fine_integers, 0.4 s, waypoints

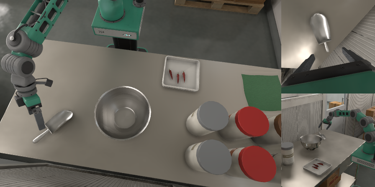R 782 -182 131, 54 -4 -84, 53 79 31, 110. Camera 884 292 836, -38 -5 -92, -15 99 1
78223,-18173,13112,8534,24300,1946,10967

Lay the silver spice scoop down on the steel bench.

done
